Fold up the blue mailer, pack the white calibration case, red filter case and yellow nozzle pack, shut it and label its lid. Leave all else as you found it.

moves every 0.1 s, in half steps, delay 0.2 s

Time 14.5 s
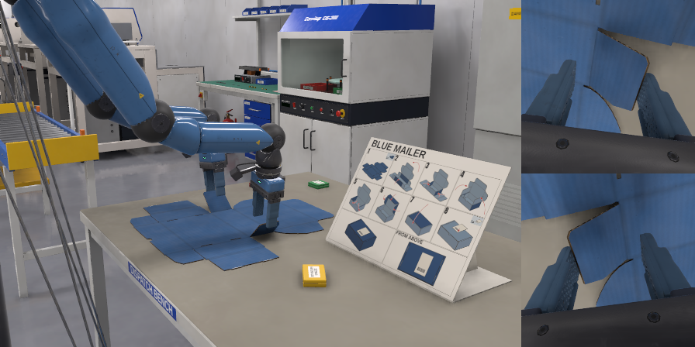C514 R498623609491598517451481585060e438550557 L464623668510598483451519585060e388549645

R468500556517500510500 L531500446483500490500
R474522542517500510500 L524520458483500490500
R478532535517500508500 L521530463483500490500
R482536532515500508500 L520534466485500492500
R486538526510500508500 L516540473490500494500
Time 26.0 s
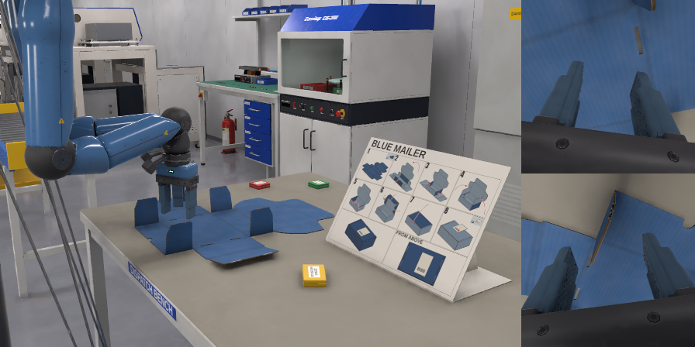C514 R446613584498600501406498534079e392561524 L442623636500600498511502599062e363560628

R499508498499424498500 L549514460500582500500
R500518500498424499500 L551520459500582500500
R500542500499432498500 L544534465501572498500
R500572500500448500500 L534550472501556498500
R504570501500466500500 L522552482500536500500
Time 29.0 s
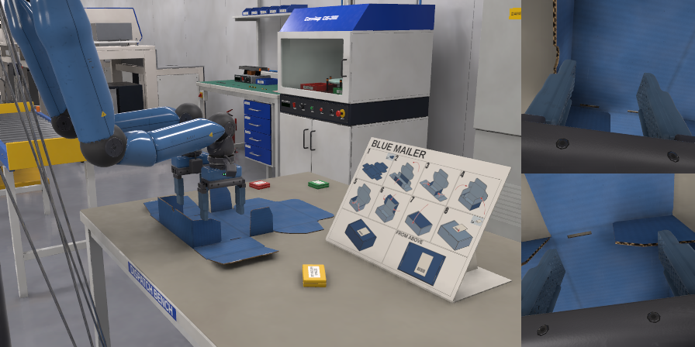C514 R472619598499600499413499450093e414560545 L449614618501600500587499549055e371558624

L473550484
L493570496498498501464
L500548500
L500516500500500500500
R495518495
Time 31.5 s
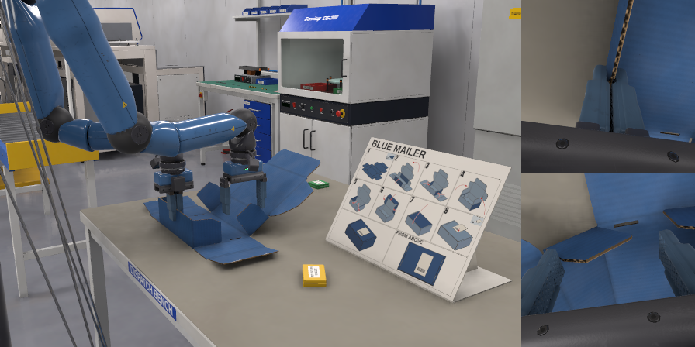C514 R485617606499600499413498451094e426555555 L439625613501600499587500550006e360561624

R455518471
R457526472
R462532475
R472534481499500504500
R487532489505500495500 L507512504
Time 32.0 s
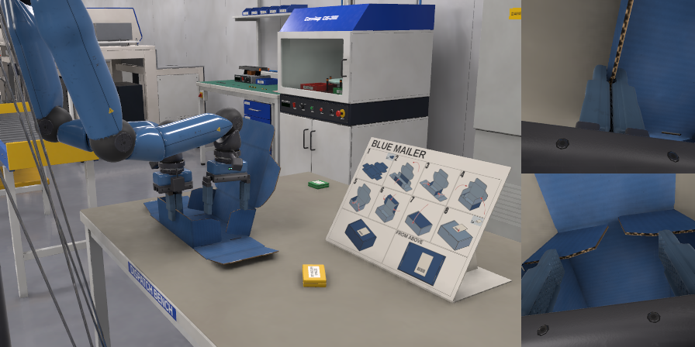C514 R473616600495600497413494451093e419558549 L439626613501600499587499550006e360561624

R499528496504500491487
R504522501499500498500 L507512504
R504520501 L505510503501500502516
R504520501499500504500 L502504501
L499502498
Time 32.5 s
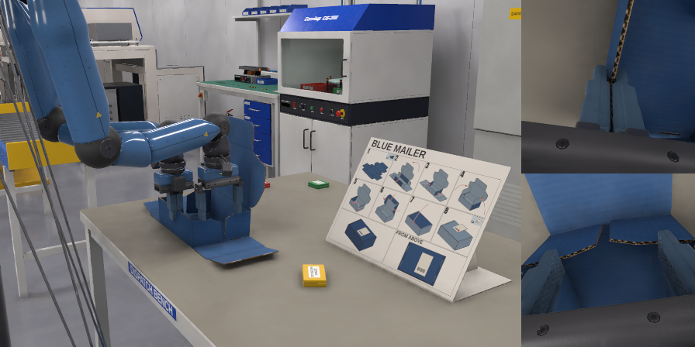C514 R471619598502600500413502450090e412560544 L440626613501600500587499550006e361561624

hold
L496474509501494498500
L491424527502484493500
L480414555503468489500
L468446589502446485500
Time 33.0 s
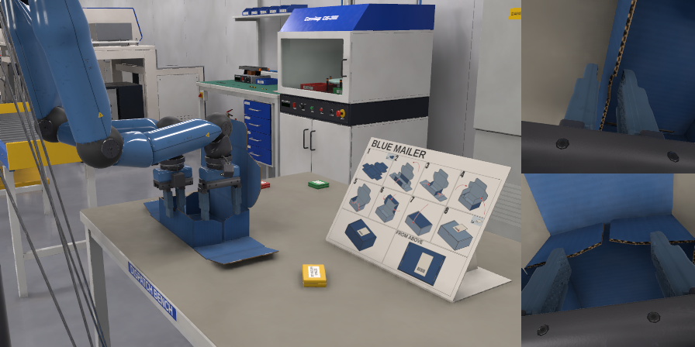C514 R471619598501600501413501450079e413560544 L439621615502600500585498553022e360561624

L461478610498432486478
L463492618492430492500
L468498618484430496500
L469500616481428497500
L470508618479428499500
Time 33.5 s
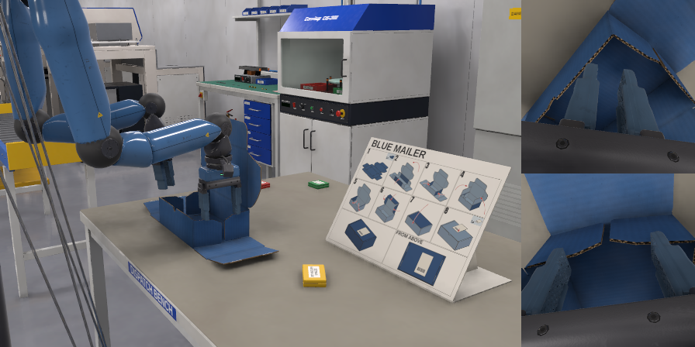C514 R471619598501600501413501450079e412560544 L429610641512599501544494590017e345562626

L470520620476432502500
L474532619472436505500
L475546616471440506500
L480560609471448506500
L483572598469456508500
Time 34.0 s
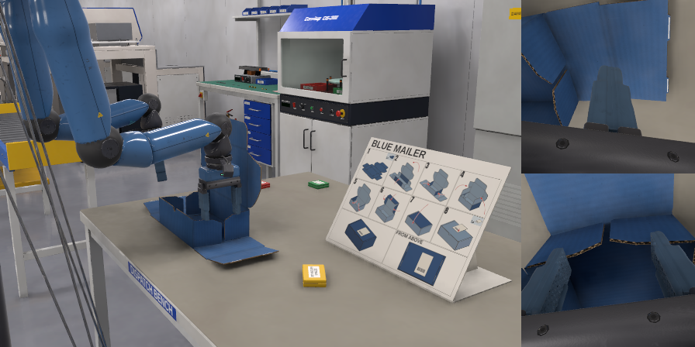C514 R471619598501600501413501450080e412560544 L421615673515598485481518597000e350562629

L487562576475468507500
L494530539488484503500
hold
hold
hold
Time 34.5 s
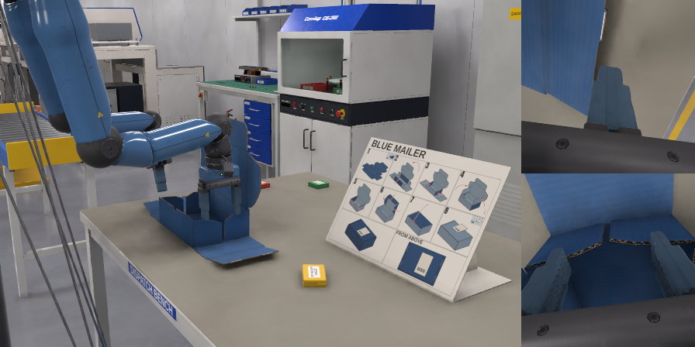C514 R471619598501600500413501450080e412560544 L417628692518594469454535581000e361558646

hold
hold
L507502502
L509504504
hold
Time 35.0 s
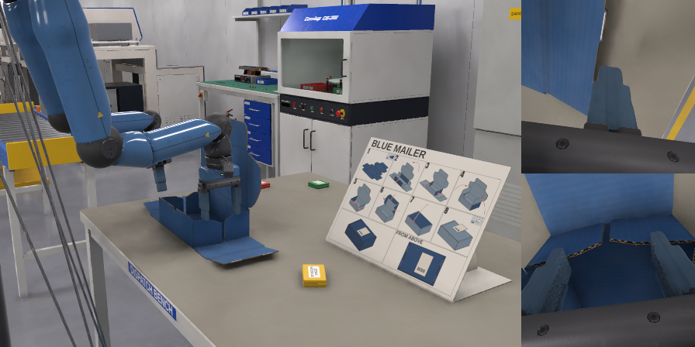C514 R471619598501600501413501450079e412560544 L417628692517594470454535582000e361558646

hold
L504506499
L505532497493500498500
L509554494488500493500
L514540484
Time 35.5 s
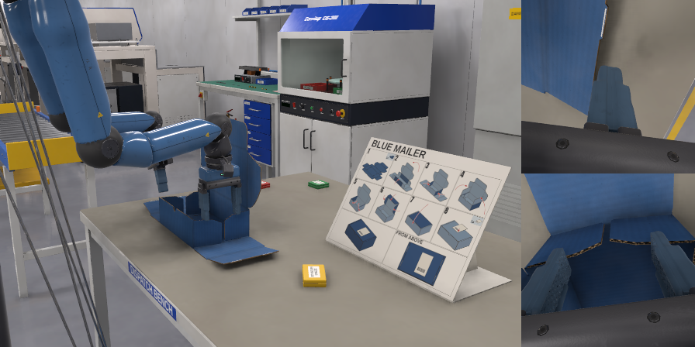C514 R471619598501600501413501450079e412560544 L418629692518594469454535581000e362558647

L518506474498500499500
L520464468
L522432465500500500540
L529422453503502503540
L533422446505502505540
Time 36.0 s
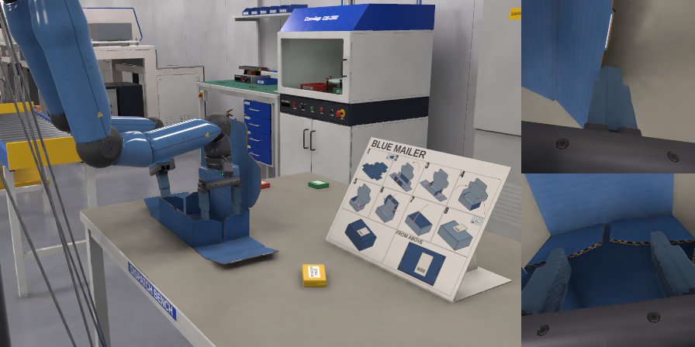C514 R471619599501600500413501450079e412560544 L422627685520592465455540580000e361559645

L533428446508500506540
L532442450510500506540
L531456452510500506540
L529468455508500506540
L531480454503500503540
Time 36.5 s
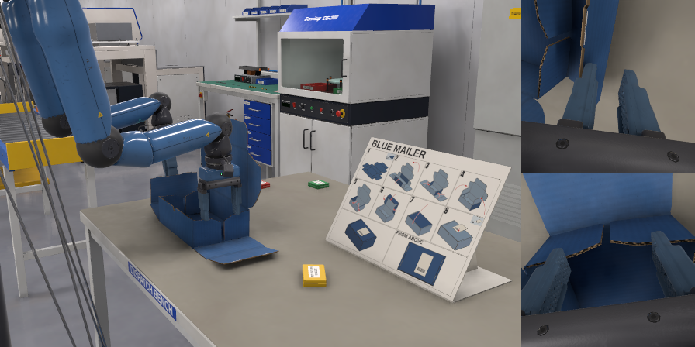C514 R471619598500600500413501450080e413560544 L430610671515595474453530583039e360560637

L531492454501500502527
L529504455500500500500
L528512457
L517518473495500497500
L511526487490500494500
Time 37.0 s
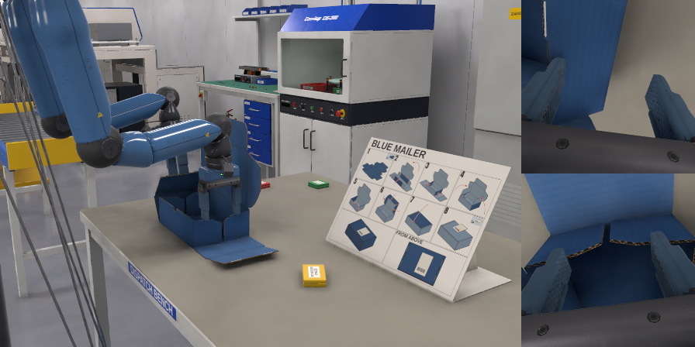C514 R471619599501600501413501450079e412560544 L437607660514596476452527584080e360560634

L515536479476502488500
L524540465464502481500
L525540462478500487500
L522540467500500500500
L513540480517500510500
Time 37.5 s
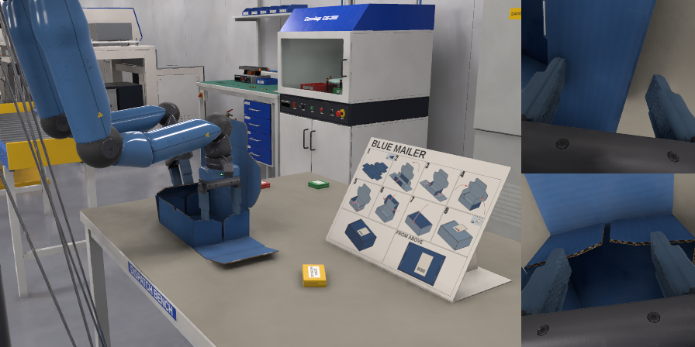C514 R471619599501600501413501450079e412560544 L441616652524588458457548576080e360560634

L505540497527500516500
L498536509534500520500
L495532518539500521460
L494530524538498509460
L497528526534498495460
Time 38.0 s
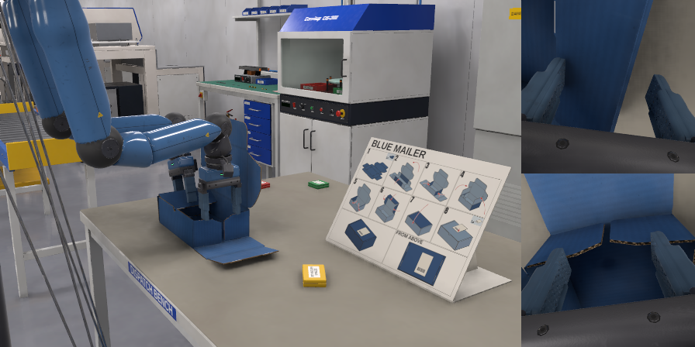C514 R471619599501600501413501450080e412560544 L442626650513597479452525584080e362560632

L499524521534498487500
L505518517535498484460
L507514517533498485468
L507514517529500486500
L506512515522500488500
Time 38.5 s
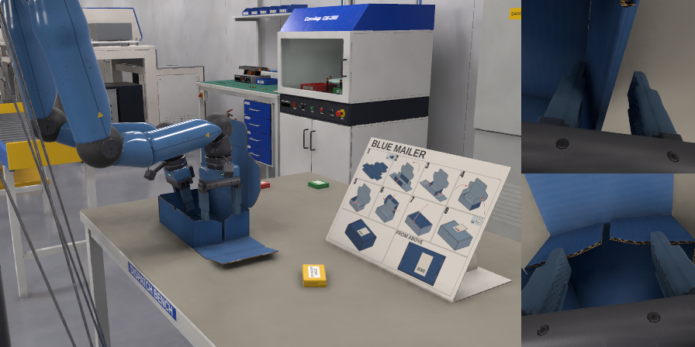C514 R471619598501600501413501450080e413560544 L442631654521597511451501587042e355561628

L503510512516500491500
L503516512
L497528511504500501500
L496536509
L496540507
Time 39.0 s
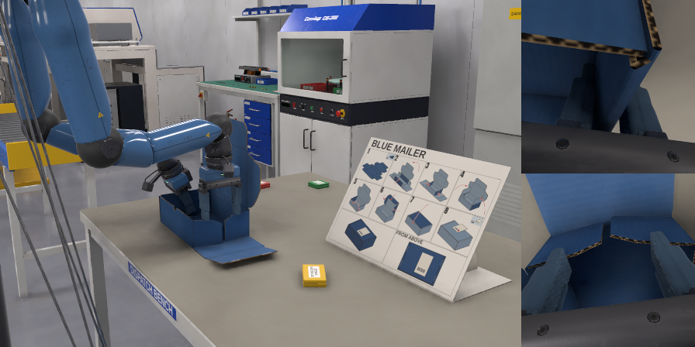C514 R471619598501600501413501450079e413560544 L443633656529592524451493587026e350562626

L496538507
hold
L496532509
hold
R501512498499504502460
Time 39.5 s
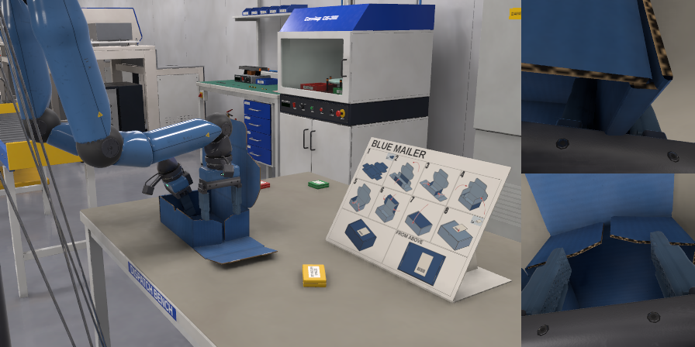C514 R471619598501600501413501450079e413560544 L443635656529592525451492587025e351562627

R507486479503524503460
R516458458507548504460
R525458446511562503500
R529480438512568505460
R535500437511572510460
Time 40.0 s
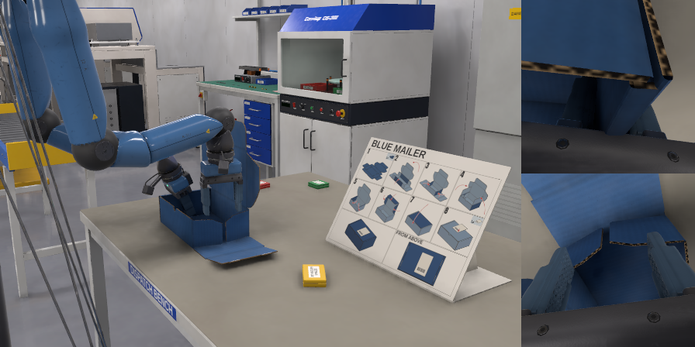C514 R473613591500600505404501474066e411561541 L443635656529593524451493587025e351562627

R538514440510572514460
R538526442507570519467
R539532444506568521500
R542540447506566523500
R542546449505566528500
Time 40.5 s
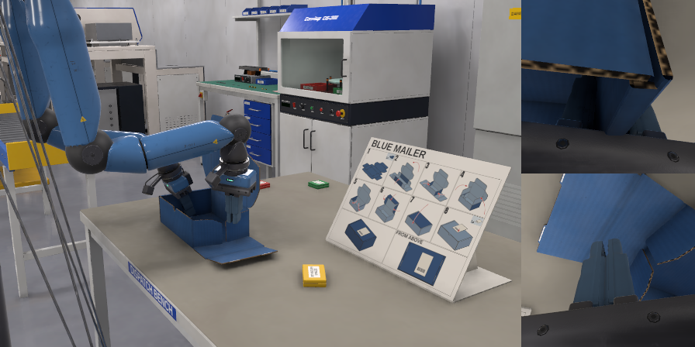C514 R483616571494598518412486546000e411561536 L443635656529593524451493587025e351562627

R543550451506566529500
R540554456506560529500
R525562477510536522500
R507562502511512511500
R492540523507500504500
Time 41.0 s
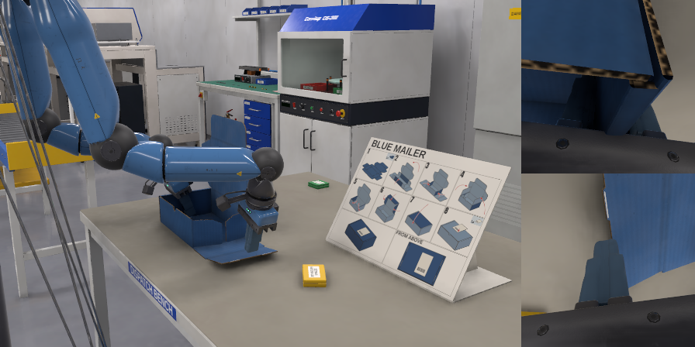C514 R492629559483594531453465581000e423559535 L443635656529593524451493587025e351562627

R487506535
R485466537
R482434542500500500540
R475424554496500499540
R472422559491500496540
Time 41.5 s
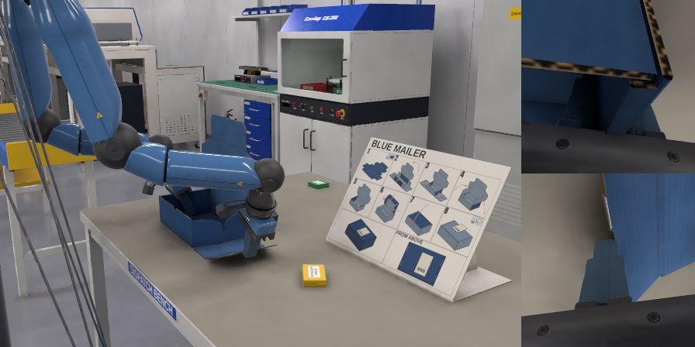C514 R489629564481592536456460580000e425558535 L443635656529593525451492587024e351562627

R472430559490500494540
R474442557491500496540
R475456554491500496540
R477468552491500496540
R477482552495500497528
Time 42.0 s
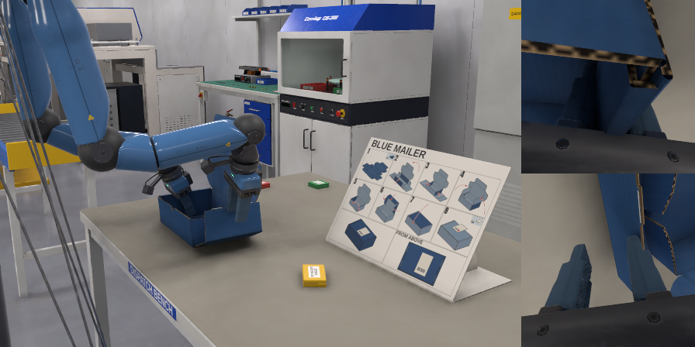C514 R482610578485595528454469583044e416560537 L443635656529593524451493587025e351562627

R477494552
R479504551
R480514547
R488522532503500503500
R496526518508500506500
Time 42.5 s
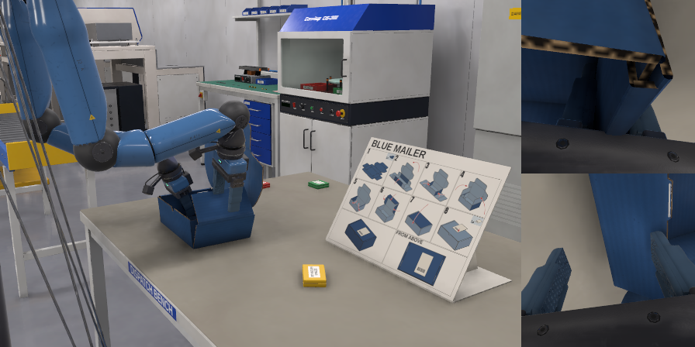C514 R474607592488596525454472584079e413561539 L443635656529593524451493587025e351562627

R492534525525498514500
R484542542537498521500
R482544542
R485542537500500500500
R490540525483500490500
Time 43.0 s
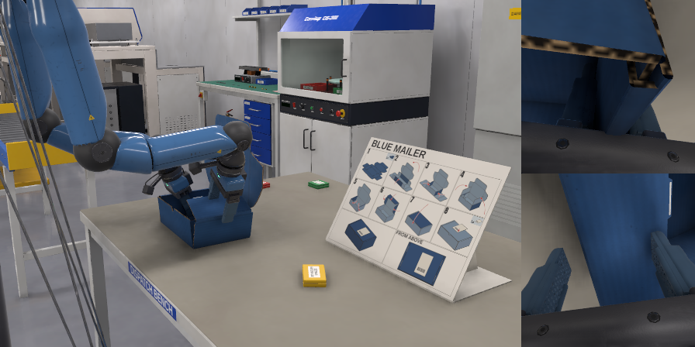C514 R470615599477588542458452577080e413561539 L443635656529593524451493587025e351562627

R500540508471500485500
R509538495464500481500
R513534488463500479460
R519532487474502474460
R521530486487504468460
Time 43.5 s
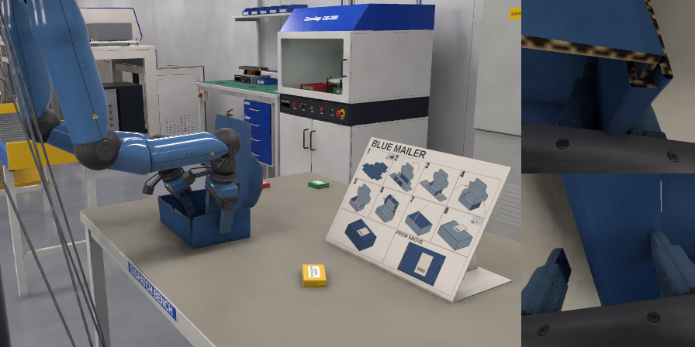C514 R469625601489597522453475585080e412560541 L443635656529593524451493587025e351562627

R522526488492504463460
R520518497494502462463
R520514499496500464500
R523514500499500467500
R520512499499500473500
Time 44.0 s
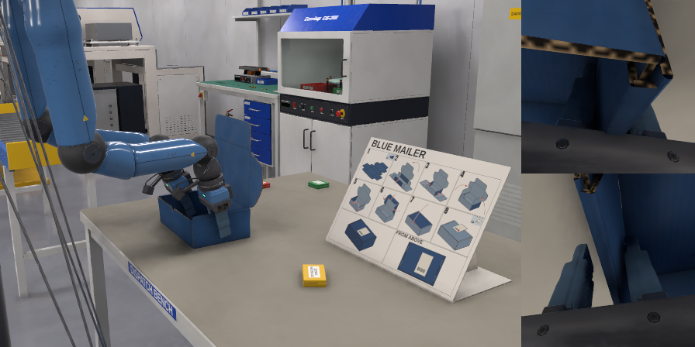C514 R472631598520597512452499588027e406561538 L443635656529593524451493587025e351562627

R516512498497500482500
R514520496497500490500
R512530497
R509538495
R507542496
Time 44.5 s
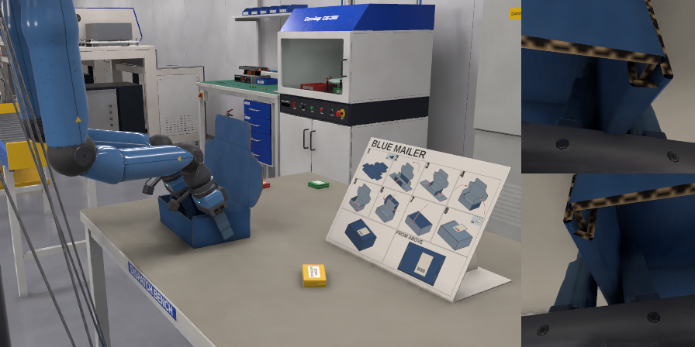C514 R474633598537592512452507588026e401562534 L443635656529593524451493587025e351562627

R507538494
hold
hold
R503510503502500501500 L505512503497502497503
R499488511507500504503 L512490499493504496500
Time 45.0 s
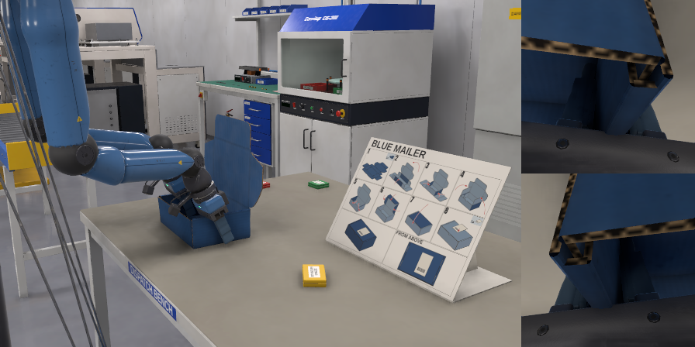C514 R474635598536592512452507588025e402562535 L443635656529593524451493587025e352562627

R499454513507500504503 L514456498492504494503
R496424509505500505500 L507426496493502496500
R493410504504500507500 L498412494492500502500
R496412493500504506500 L494408493495500505500
R512432460496518501500 L488400493
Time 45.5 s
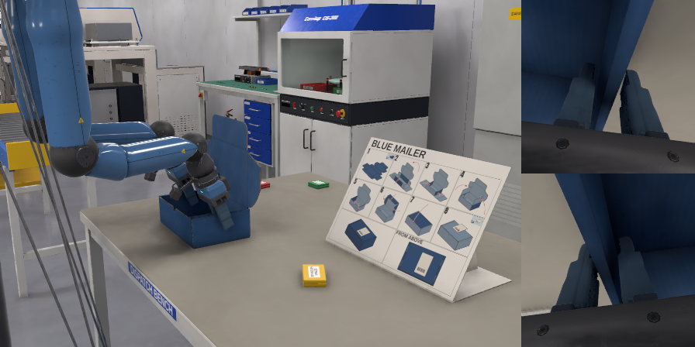C514 R474624601531594516452501588028e401562533 L445624655531594517452500588028e349562627

R528454426495534497500 L481392491499500502500
R534476404497546495500 L472388487
R533490392496552493540 L465390485
R528496387495552491540 L465400485499500498500
R523498386495552491540 L470416487
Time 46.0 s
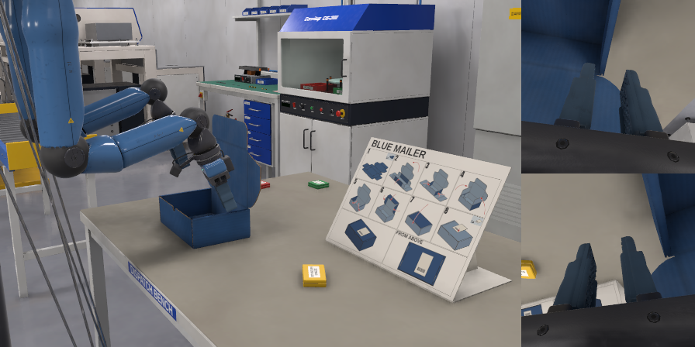C514 R480609581536593503483503598027e396562529 L439591652529594516452500588027e348562626

R521498385495554491540 L481452493
R521496387495554489538 L495486497
R524492388495554489500 L502500499
R526488387495556489500
R526486387495556489500
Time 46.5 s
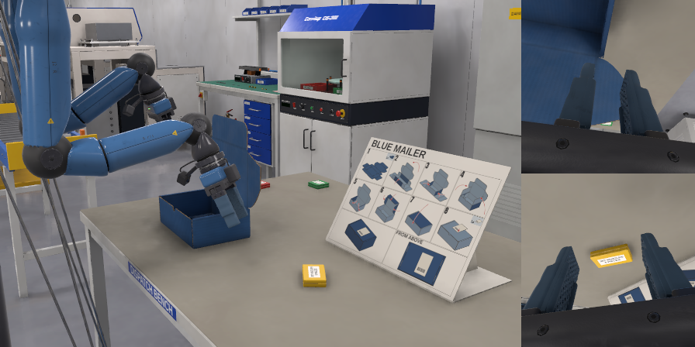C514 R485608552541590483528506596067e390561527 L434580650530594516452501588027e348562626

R524486388497554488500
R522484388497554488500
R520486391495552489500
R517488400495548489500
R511490416495540489500
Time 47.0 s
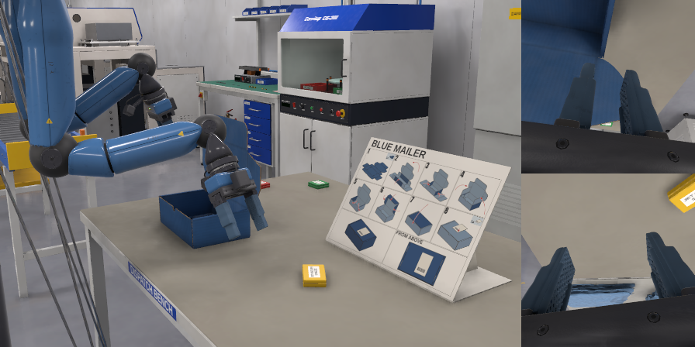C514 R492604522535585460572503569072e392562531 L435580650530594516452501588027e348562626

R503496451496524493500
R500498484
hold
hold
hold
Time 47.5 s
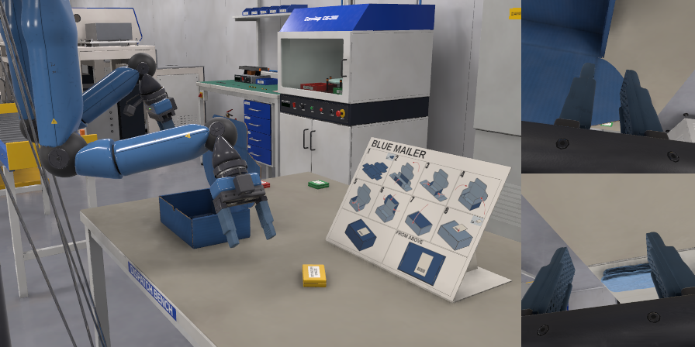C514 R493602507529582450587499550072e397562532 L435580650530594516452501588027e348562626

hold
R502502499 L500498500
R502502499 L498498499
R502500499
L498500499
hold
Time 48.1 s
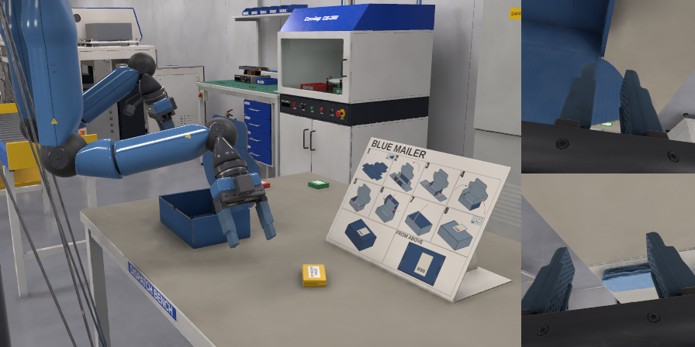C514 R494602507529582450587500550072e397562532 L435580650530594516452501588027e348562626

hold
B499501500
B497504500
B493510500
B488516500
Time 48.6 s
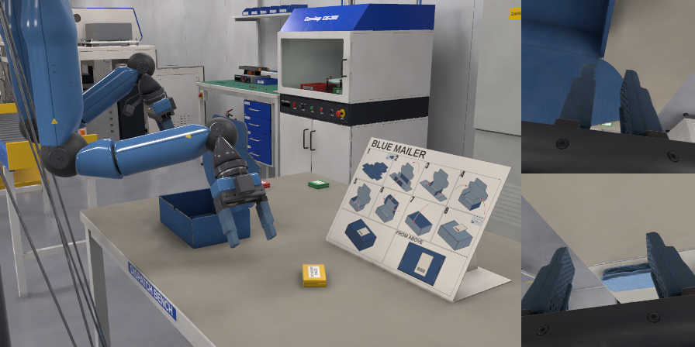C514 R494602507529582450587500550072e397562532 L434580650530594516452501588027e348562626

B484522500
R493494504 B480527500
B477531500
B474534501
B472537501
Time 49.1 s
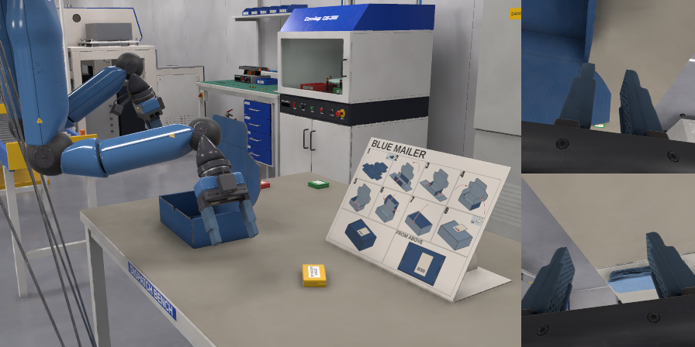C514 R483603512529582450587500550072e386562537 L423580655529594516452500588027e337562631

B471539500
B470540500
B470540500
B470540500
B471539500
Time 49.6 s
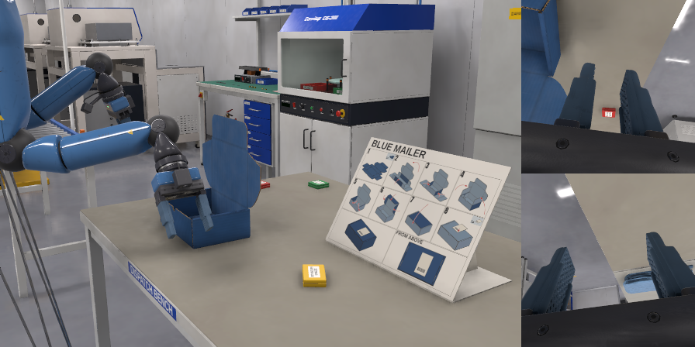C514 R459602523529582450587500550072e362562547 L399580665530594516452500588027e313562641

B473537501
B475533501
B478529500
B482525500
B485520500
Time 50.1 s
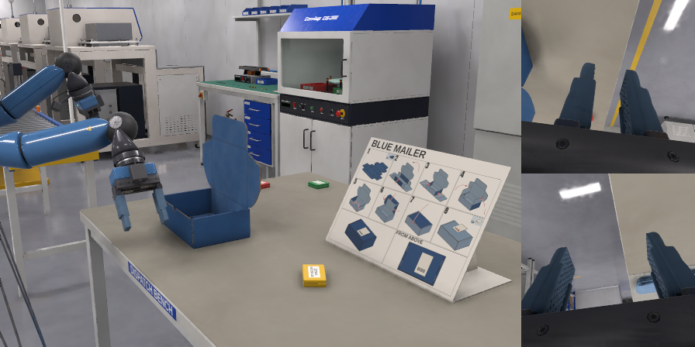C514 R434602534529582450586499550072e338562558 L374580676530594516452501588027e288562652

L504500499 B489515500
B494509500
hold
B501504500
B503511500
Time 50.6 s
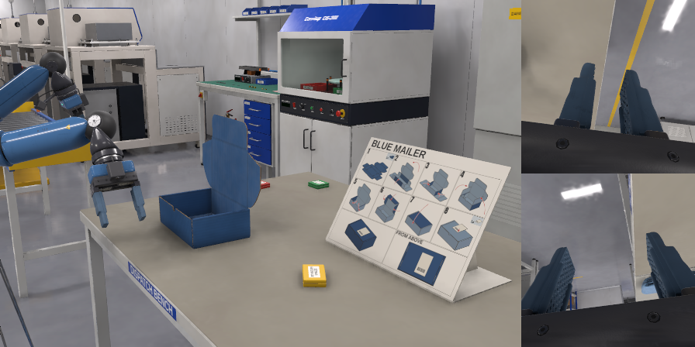C514 R423602539530582450586499550072e327562563 L363579681530594516452501588027e277562657

B506518500
B508525500
B510533500
B512539500
B515544500
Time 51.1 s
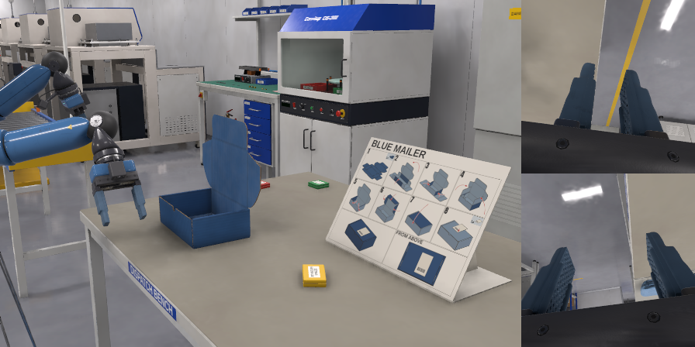C514 R421603548529582451586499550072e324562575 L361579690529594516452500588027e274562669

B516548500
B517553500
B519557500
B520561500
B520564500
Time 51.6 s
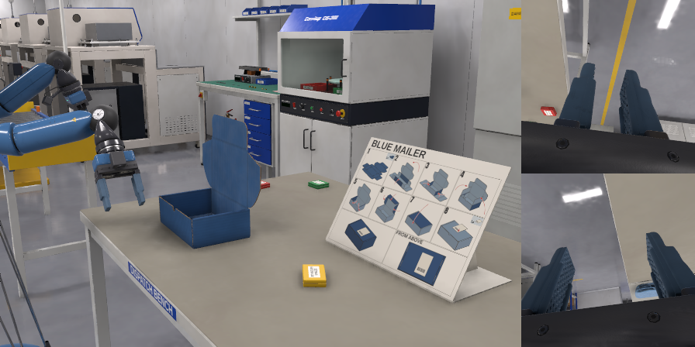C514 R416603575529582450586500550072e318562604 L356579718529594516452500588027e268562698

B521566500
B522566500
B522566500
B521565500
B521564500
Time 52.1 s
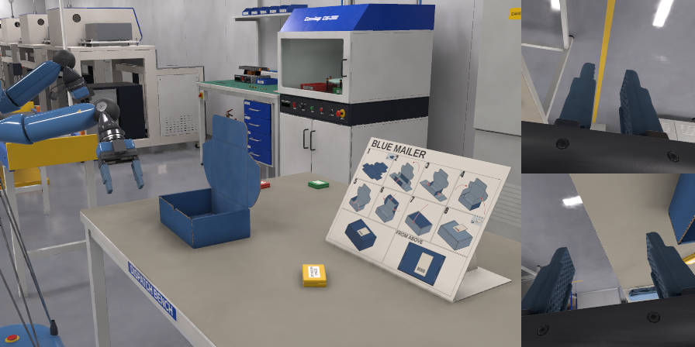C514 R407602613529582450586500550072e310562641 L347580756530594516452501588027e260562735

B520561500
B519559500
B517555500
B516551500
B515546500
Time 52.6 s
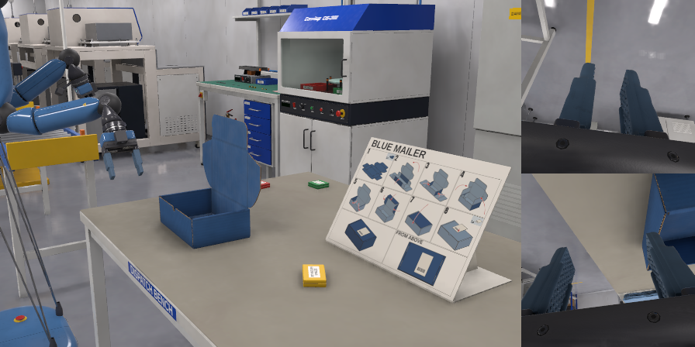C514 R401602646529582450586500550072e304562670 L341580788530594515452501588027e254562764

B513540500
B511533500
R501502496 B509528500
B507521500
B504513500
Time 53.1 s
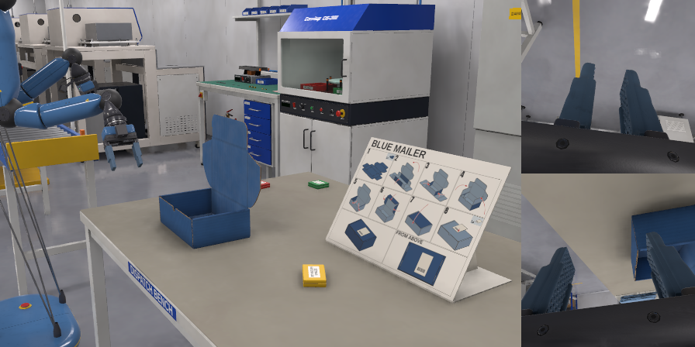C514 R395602671529581450586500550072e299562695 L335580813530594515452501588027e249562789

B502506500
B501502500
B503500500
B505499500
B508499500
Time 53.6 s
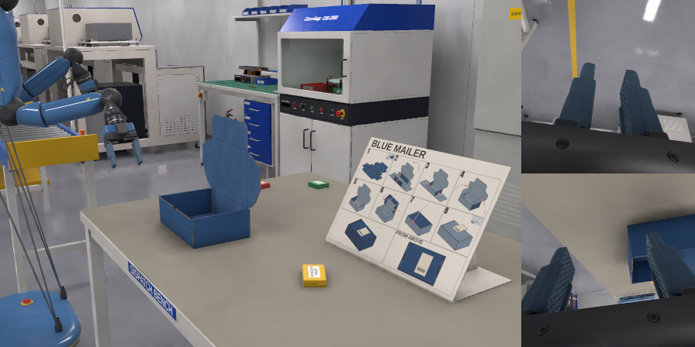C514 R394602678529582450586500550072e297562702 L334580820530594515452501588027e248562796

B510499500
B513499500
B515499500
B517499500
B519498500
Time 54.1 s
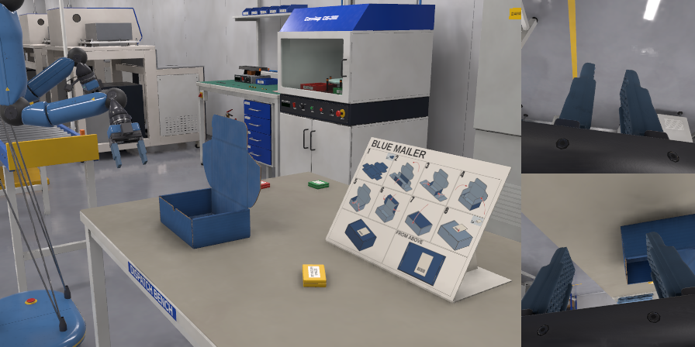C514 R399602680529582450586500550072e303562704 L339580822530594516452501588027e254562798

B522498500
B524498500
B525498500
B527497500
B529497500
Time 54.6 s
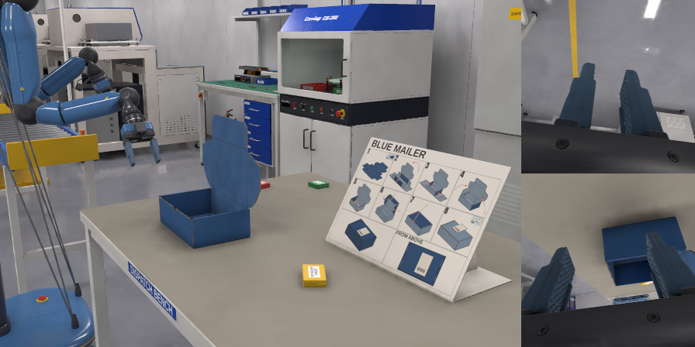C514 R408602684529582450586499550072e312562708 L348579826530594516452501588027e262562802

B531497500
B533497500
B535497500
B535497500
B536497500
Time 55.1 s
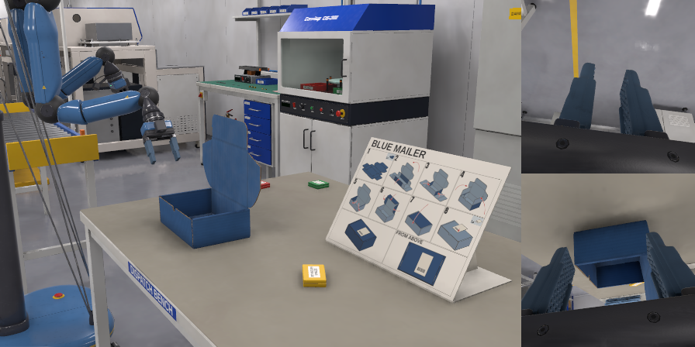C514 R425602692529582450586499550072e331562717 L365579834530594516452501588027e281562811

B538497500
B540497500
B540496500
B540496500
B541496500
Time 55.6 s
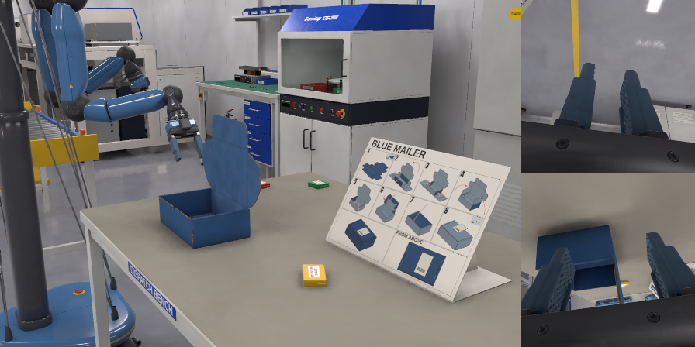C514 R443602700529582450586499550072e346562724 L382579842530594516452501588027e297562818

B542497500
B543496500
B543496500
B542496500
B542497500
